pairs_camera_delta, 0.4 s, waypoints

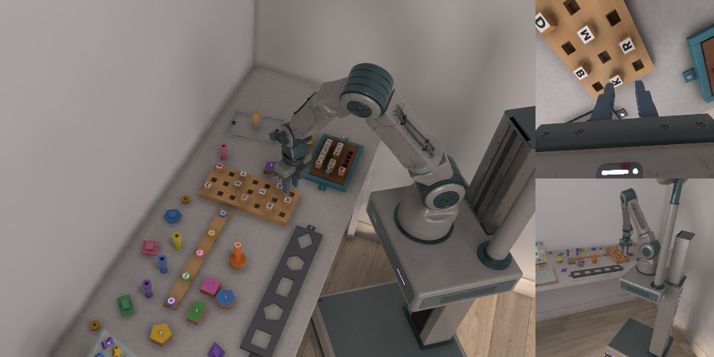R 68 23 1738, -4 65 76, 72 -51 48, 28. Base. Camera 1413, 5 -66 -75

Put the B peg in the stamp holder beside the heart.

position x=-48 y=+30 z=-16 rotation rx=+0.8 ry=-11.8 rz=-13.2 | base forward=+0 left=+0 turn_left=+0.0
